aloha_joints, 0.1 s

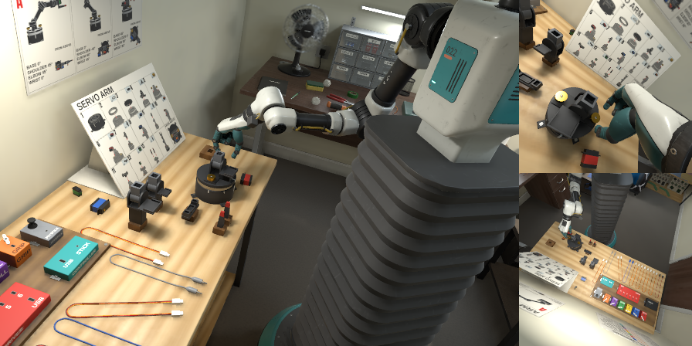R joints -8 21 103 -2 -65 42, 402 -390 130, 1 0 -100, 84 -54 0, 23, tips 15 20 124, 15 73 125, 7 44 74, -10 40 66, -21 39 60. Torso joints 450. Base. Camera 687 617 758, -32 -77 -55, -95 27 17
[-0.136, 0.375, 1.806, -0.042, -1.142, 0.727, 0.24, 0.015, 0.020, 0.124, 0.015, 0.073, 0.125, 0.007, 0.044, 0.074, -0.010, 0.040, 0.066, -0.021, 0.039, 0.060, 0.450, 0.000, 0.000, 0.000]

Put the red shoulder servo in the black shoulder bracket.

[-0.199, 0.456, 1.857, 0.101, -1.070, 0.597, 0.24, 0.015, 0.020, 0.125, 0.016, 0.072, 0.125, 0.007, 0.044, 0.074, -0.010, 0.041, 0.065, -0.022, 0.039, 0.060, 0.450, 0.000, 0.000, 0.000]
